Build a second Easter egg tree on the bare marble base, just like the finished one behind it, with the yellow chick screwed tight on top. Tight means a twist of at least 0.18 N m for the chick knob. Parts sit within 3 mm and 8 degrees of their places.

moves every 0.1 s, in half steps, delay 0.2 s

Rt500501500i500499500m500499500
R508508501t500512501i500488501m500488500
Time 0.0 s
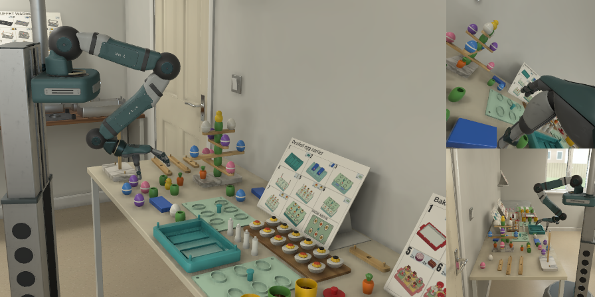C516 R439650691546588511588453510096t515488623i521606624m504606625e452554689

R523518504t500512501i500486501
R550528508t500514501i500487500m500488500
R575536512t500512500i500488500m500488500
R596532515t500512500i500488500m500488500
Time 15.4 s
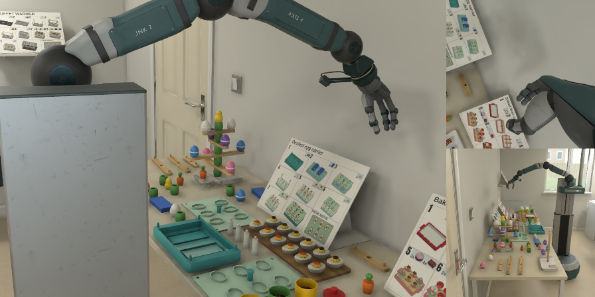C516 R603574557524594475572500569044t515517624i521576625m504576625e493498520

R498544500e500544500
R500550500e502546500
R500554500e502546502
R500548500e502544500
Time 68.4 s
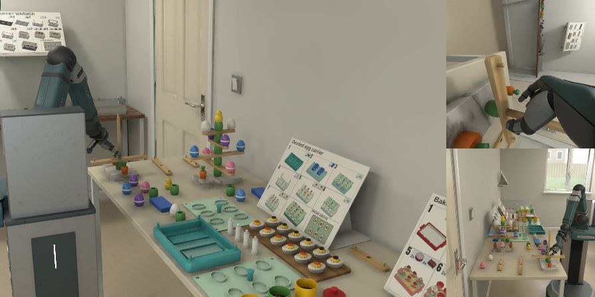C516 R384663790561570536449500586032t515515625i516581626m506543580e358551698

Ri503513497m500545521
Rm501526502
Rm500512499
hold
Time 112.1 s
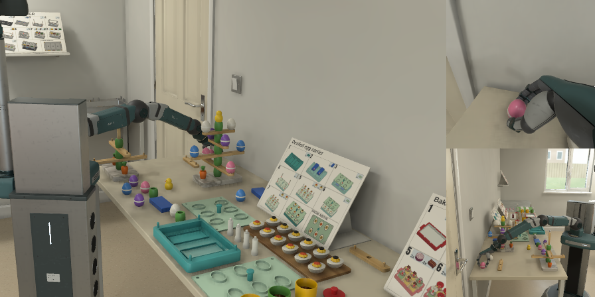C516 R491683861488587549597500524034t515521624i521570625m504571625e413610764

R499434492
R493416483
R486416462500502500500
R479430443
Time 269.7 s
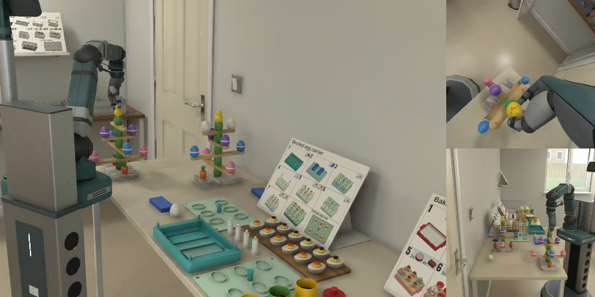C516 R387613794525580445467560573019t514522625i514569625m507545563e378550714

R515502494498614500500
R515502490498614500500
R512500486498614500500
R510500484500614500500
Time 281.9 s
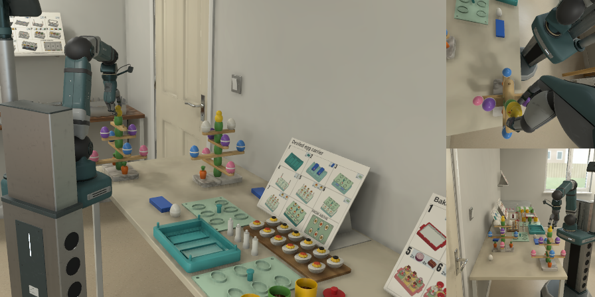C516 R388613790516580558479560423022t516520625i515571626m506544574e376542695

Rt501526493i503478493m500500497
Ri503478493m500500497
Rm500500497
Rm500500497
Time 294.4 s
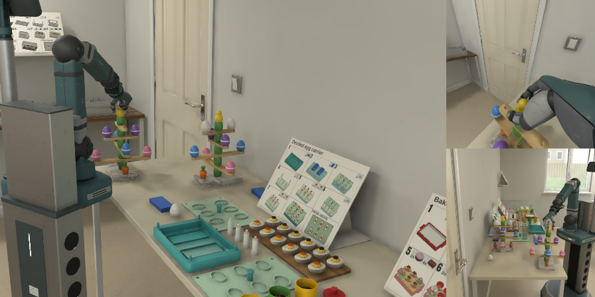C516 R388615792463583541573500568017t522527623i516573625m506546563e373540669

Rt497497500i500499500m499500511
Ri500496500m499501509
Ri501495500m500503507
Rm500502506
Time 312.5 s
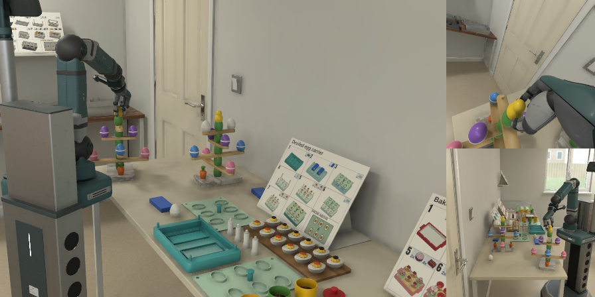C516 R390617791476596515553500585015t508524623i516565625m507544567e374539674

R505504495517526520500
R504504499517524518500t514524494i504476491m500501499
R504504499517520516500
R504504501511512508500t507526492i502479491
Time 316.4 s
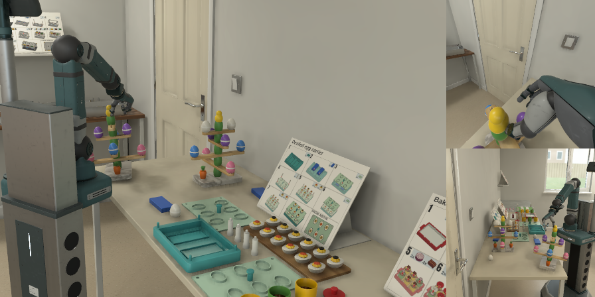C516 R391617790464584541574500567035t514509624i517576627m506544574e373540668

Rt509506501i499500499
Rt508507501
Rt507508501
Rt505509500
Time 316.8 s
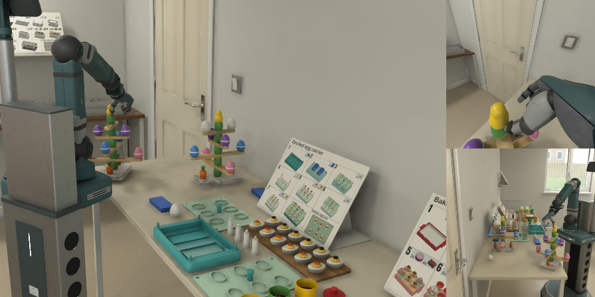C516 R390617790463584540574500567033t517511625i516576625m506544574e373540668

Rt505508499
Rt504508499
Rt504507499
Rt503506499
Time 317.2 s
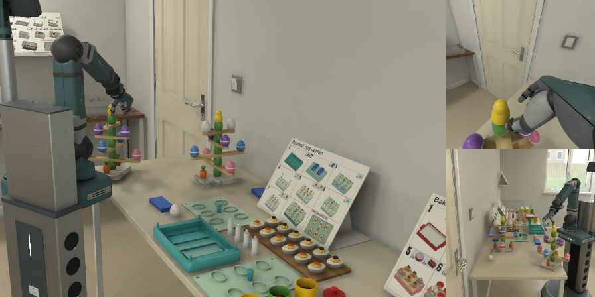C516 R390617790463584540574500567028t518516626i515576625m506544574e373540668

R499496506494486487500
R496492511483466468500t503505498
R492490515475450457500t503506498
R490492516475444455500t502507499
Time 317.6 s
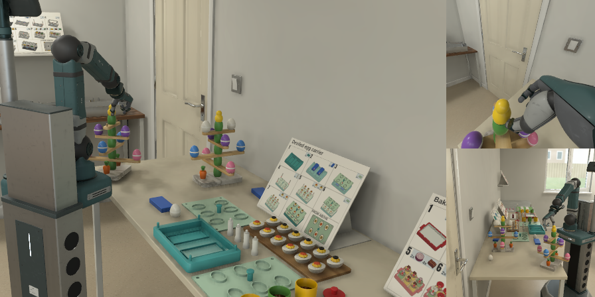C516 R390616790466588535569498572027t517517625i515576625m506544574e373540668

R488494516475440455500t500502500i500496500
R486496514475438457500t500499500
R489498508481454469500i500496500
R494498501492478487500i500496500
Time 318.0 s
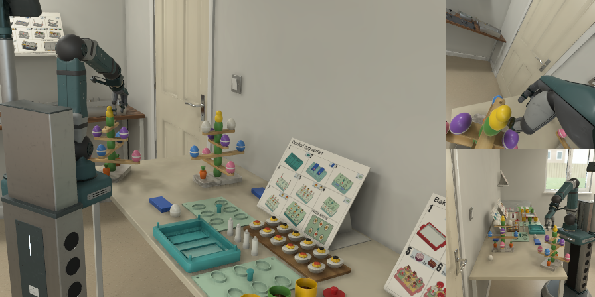C516 R389616791489599507532497595023t514520624i515574625m506544574e374539675

R498500498
R498500500i499496500
Ri499496500
Ri500496500
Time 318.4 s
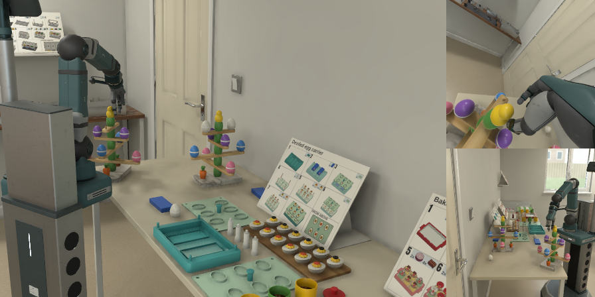C516 R388615792498600500517500599023t515518624i516570625m506543574e375540678

R502500500501506504500i500495500
R502500500502514510500i500496500
R504500499504522514500i500496500
R504500497507526517500i500495500
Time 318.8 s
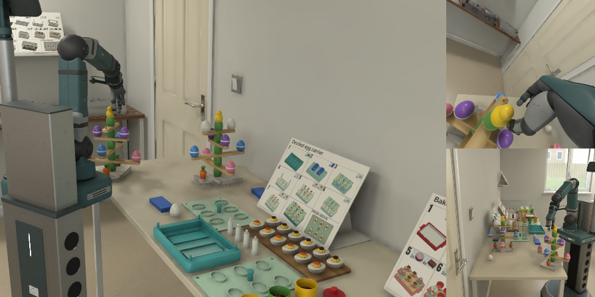C516 R388616792496600501520500598021t514517624i515565625m506543574e375540678

R504500497507528519500
R504502497507530521500i501495500
R506502499509530521500i501495500
R506502497511530520500i501495500
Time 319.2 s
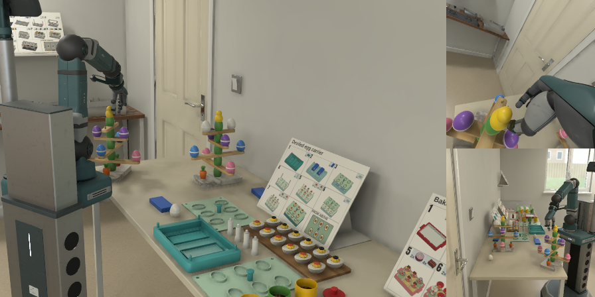C516 R388615792484599507538500593019t513517624i516560625m506543574e375540677

R504502497513528520500i500495500
R504502497513528520500i500495500
R506502497515528520500t503506500i500496499
R505502495515526520500t504516498i502488495m500500498
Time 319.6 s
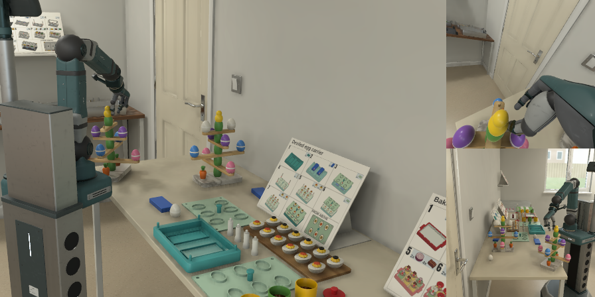C516 R388616791472594519556500583017t512516624i516554626m506543574e374539674

R503502495517524518500t504524496i504481491m500500497
R503502495517520516500t504525494i504479489m500500497
R504502497510514511500t503517495m500500497
R502502498505506505500t503508498i502492497m500500497
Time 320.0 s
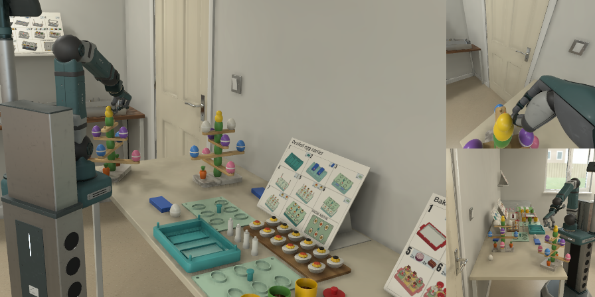C516 R388616791464586536570500571000t514533622i518542621m506544572e373540670

Rt503500500i501500500m500500497
Rt503494501i500506502m500500497
Rm500500497
Rt502500502i499508503m500500506
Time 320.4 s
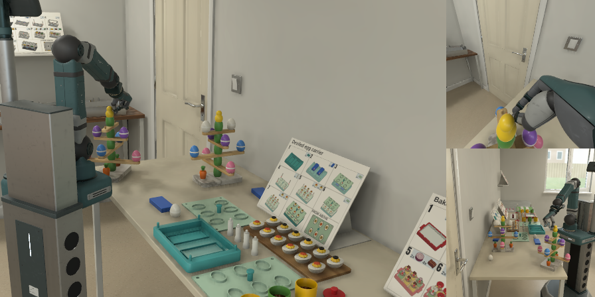C516 R388616791463584540573500568000t513534622i518543623m506544568e373540668

Rt501500502i499505502
Rt501500502i499503501
Rt501501501
Rt501502501m500500501
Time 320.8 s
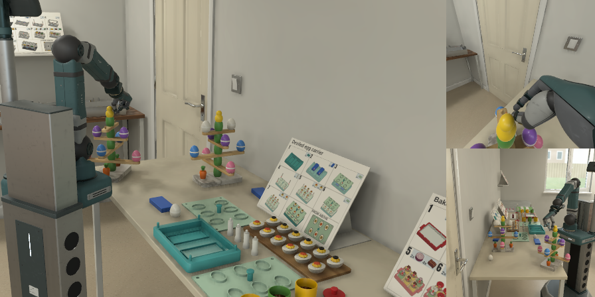C516 R388616791463584540573500568000t514535623i518551626m506543573e373540668

Rt501489501i498514500
Rt502477501i498524500
Rt502473500
Rt500475500
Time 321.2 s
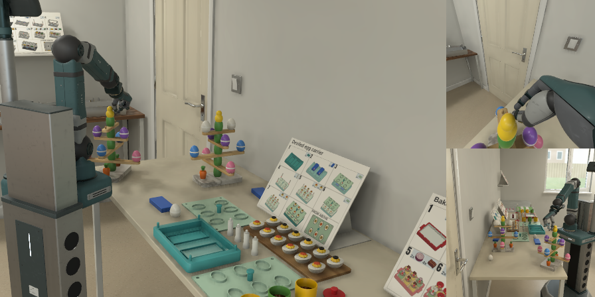C516 R388616791463584540573500568001t515535624i516558626m506543574e373540668

Rt499479499
Rt498484499
Rt499491499
Rt500495500
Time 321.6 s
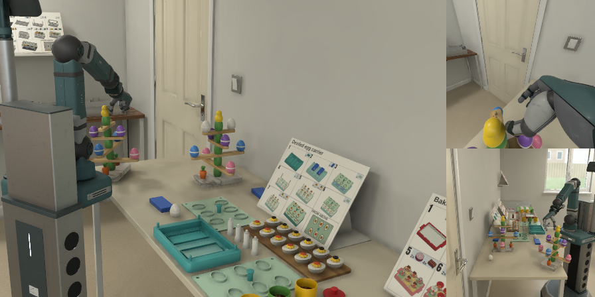C516 R388616791463584540573500568032t516512623i515575625m506543574e373540668

Rt500499501
Rt501500501
Rt501501501
Rt502502501
Rt502503501
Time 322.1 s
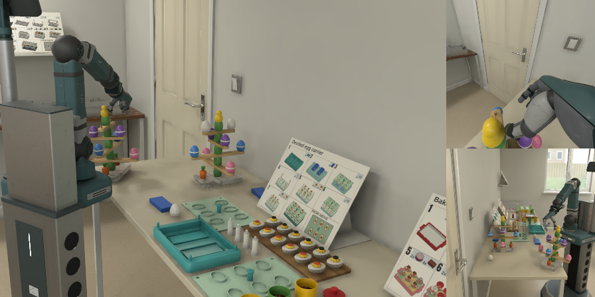C516 R388616791463584540573500568034t514510624i515575625m506543574e373540668

Rt503503501
Rt503502501
Rt503501500
Rt503501500
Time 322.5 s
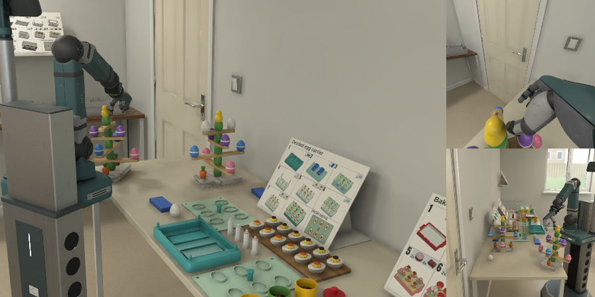C516 R388616791463584540573500568029t514515624i515575625m506543574e373540668

hold
hold
R489496498489478480500t503499500i500501500
R475494494478454461500
R468494493474442453500t503496500
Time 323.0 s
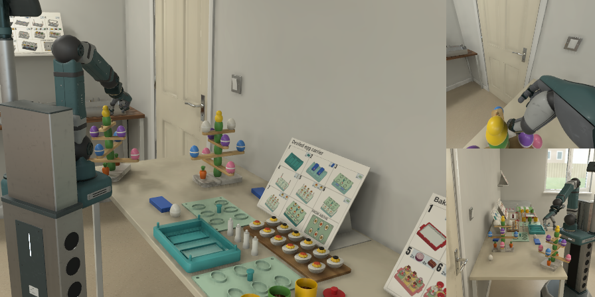C516 R388616791463585538572499570025t515519624i515576625m506543574e373540668

R466496491477438455500t501503501i500495500
R464498490477436455500t500504500
R464500491480438461500t500501500i500495500
R475500496486460476500t502498500i500495500
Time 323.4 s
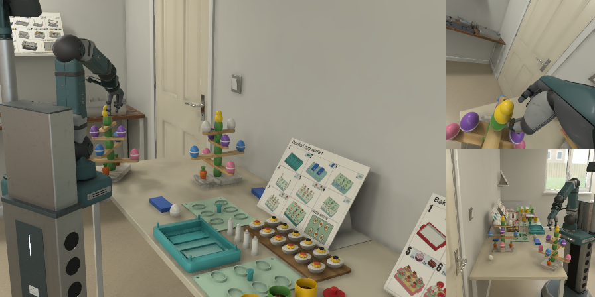C516 R383615788485598510534495594024t514520625i515574626m506543574e374539670

R490502500i500495500
Ri500495500
Ri500494500
Rt500504499i500497499
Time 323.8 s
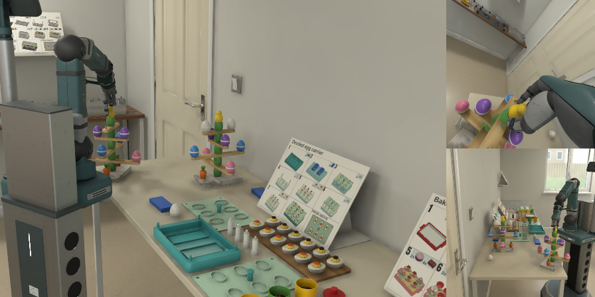C516 R380615787499600500510500599022t515519625i515568626m506544574e374539672

R498502498500502502500t500512498i501490497m500500499
R500502498501510506500t501521495i503481493m500500497
R502502498502518512500t502524493i504476491
R506502497504524515500m500500497
R508504497505528519500t502521494i503477491m500500497
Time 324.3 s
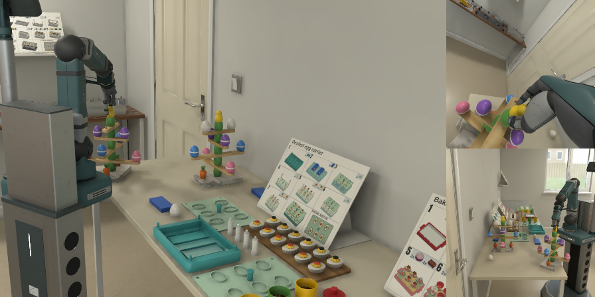C516 R379615787497600500513500599014t516525624i516565625m506544572e374539672

R508506497505532521500t500514496i501485494m500500497
R507504495507532521500t500511497i501490497m500500497
R505504495509530521500t501513496i502489496m500500497
R505506493510530523500t501514495i502488495m500500497
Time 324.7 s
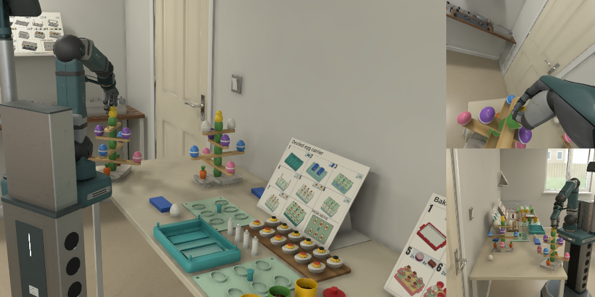C516 R379615787484599505531500595000t517539620i518549620m506544568e374539671

R505508493512530522500t501515494i500486493m500500497
R505506493514528522500t499516494i498486494
R505506493514528522500i499485493
R505508491514526522500t501517493i502483492
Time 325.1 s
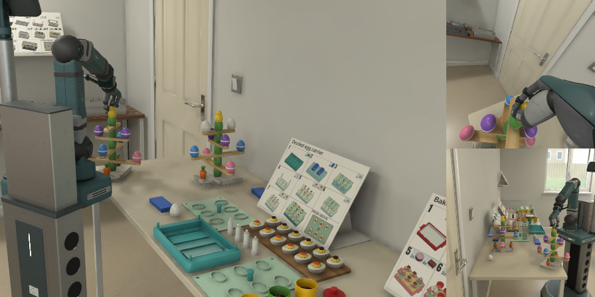C516 R379615787472594517550499587000t519539621i521548622m506545564e373540668

R504510489513524520500t502518493i503483491
R505512491513520516500t502518493i503482491
R505512491508512511500
Rt502519492
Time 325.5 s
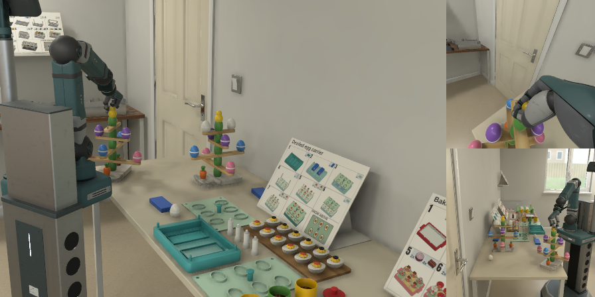C516 R379614787463587532565499576000t516539622i517548623m506545562e373540664

Rt502520492i504482491
hold
hold
R502500500500500500500i504480490
hold
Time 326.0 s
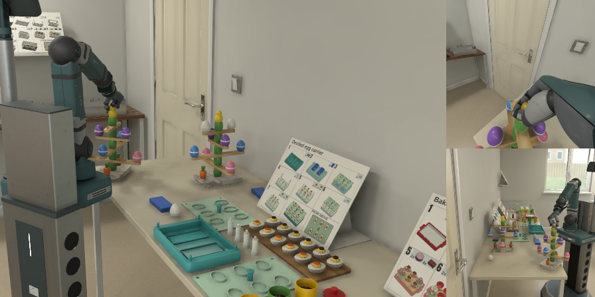C516 R380614787461584537568499574000t516539622i517549623m506545561e373540662

Rt502520492
Rt502521491i504479489
hold
hold
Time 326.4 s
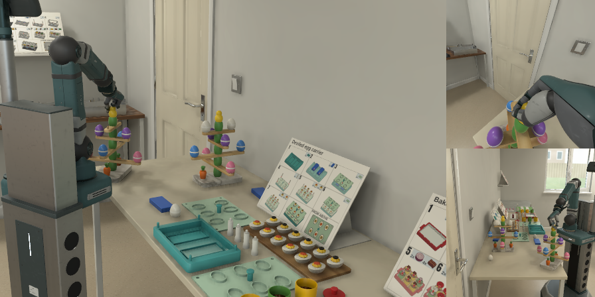C516 R380614787461585536567499574000t516540623i517548624m506545562e373540663

R502500498500500500500
Rt503520491i504480489
R502500498
Rt502519491i504481490
Rt503518490i505482490
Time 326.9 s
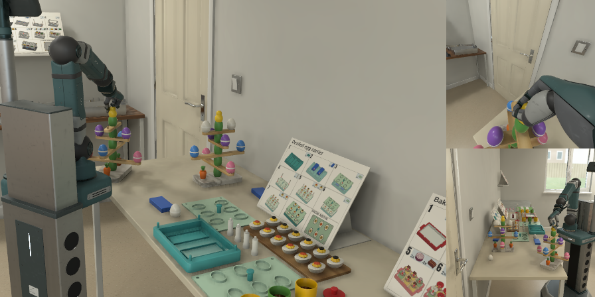C516 R380614787462585536567499574000t515540623i517548624m506545562e373540663

Rt502513493i503487493m500500501
Rt501496498i501506500m500498504
Rt500479501i499526503m500497507
Rt499474502i498531503m500499506
Rt499480502i498529501m500500505
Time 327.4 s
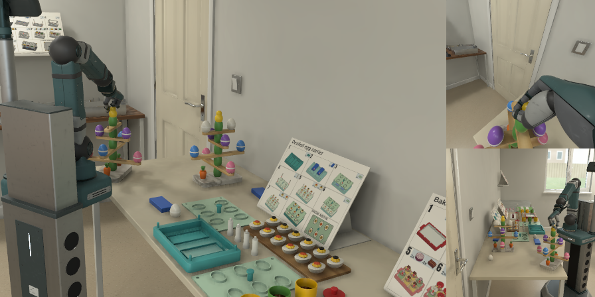C516 R380614787461585536567499574000t515537621i517551623m506544565e373540663

Rt500492501i499514500m500501506
Ri500502500
Rt501501501i500496500
Ri500495500
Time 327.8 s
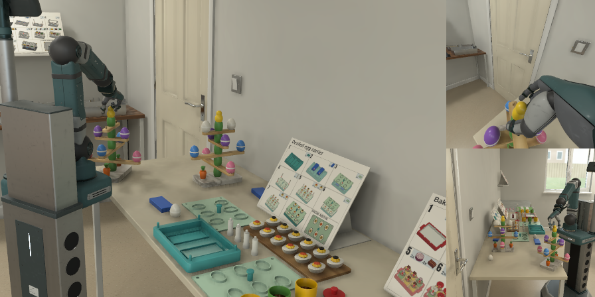C516 R380614787461585536567499574033t514515624i515583626m506543573e373540663

Rt500502500
Ri500498500
Ri500498499
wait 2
R500500500498498498500
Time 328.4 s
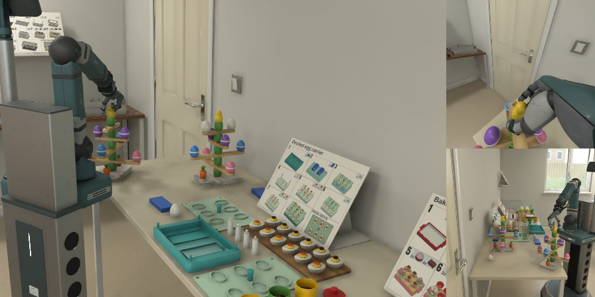C516 R380614787461585537567499574027t515517624i516576625m506543575e373540663

R500506498491484483500
R499512496482464464500
R498510498477450455500
R496506501477446455500t500504500i499496500
R496508503477442455500
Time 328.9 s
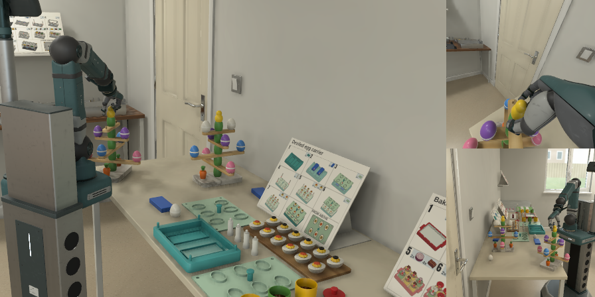C516 R380615786469591526557496582027t515517624i516576625m506543574e373540664

R497508505479444459500i500496500
R496508503486464476500t500503500i501500500
R496508501t500503500i500501500
Rt500503500i500501500
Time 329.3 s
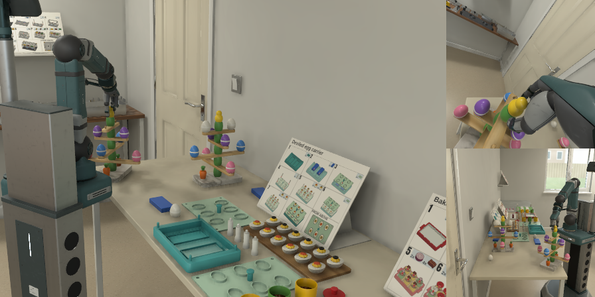C516 R381617785495600503518498598022t515520624i515574625m506543573e374539671

R498508500500500500500t500503500
Rt500503500
Rt500503500
R500502500501508506500t500500501i500498500m500500501
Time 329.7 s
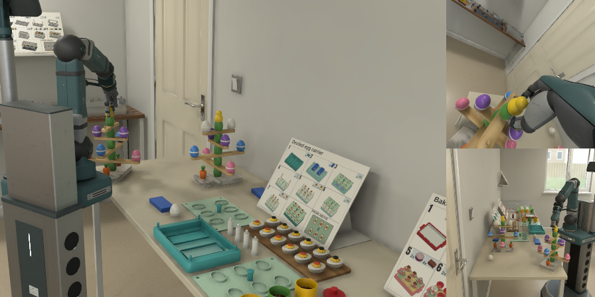C516 R381617785498600501512500599020t515524624i515574625m506543572e374539672

R502500500502518512500t500508498i501489498m500500499
R504502499503526518500t501517495i502480495m500500497
R504502499505528519500t502524492i503475492
R504500497507530521500i503476493m500500497
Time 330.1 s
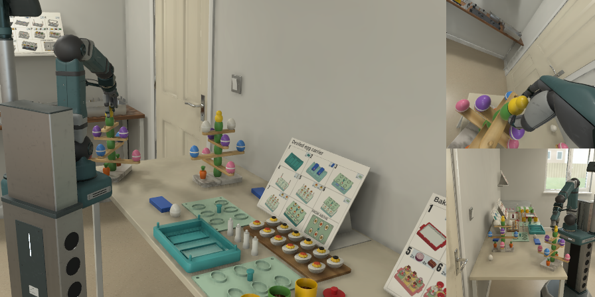C516 R381617785494600501518500598016t515527624i515572625m506543574e374539671

R503500495507530521500t505523493m500500497
R505500495509530521500t507522493i504476493m500500497
R505502495511530520500t509522493m500500497
R503502495512530522500i503475492m500500497
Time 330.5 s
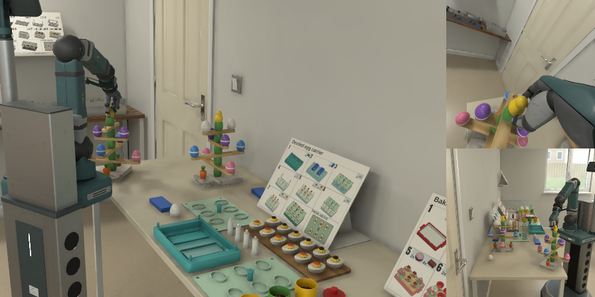C516 R381618785481598508538500593012t510529623i515570625m507543569e374540670

R503502495514528522500
R505502495516528522500t511521493m500500497
R506502497516526522500i502479493
R504502497515522520500t508524491i503479493m500501498
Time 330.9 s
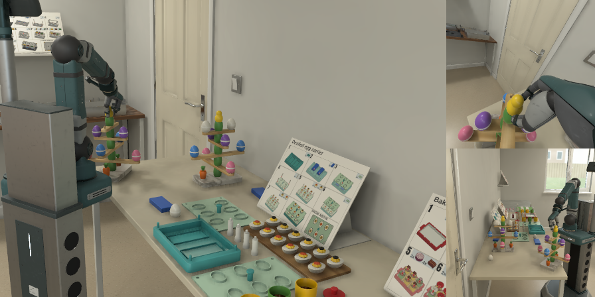C516 R381618785469593521556500583010t512530623i516568625m507543566e373540666

R502504500515518516500t502514495i502491497
R502502500510512511500t501512496i501491497m500502499
Rt499488505i497512505m500500502
Rt500493504i498508504m500499511
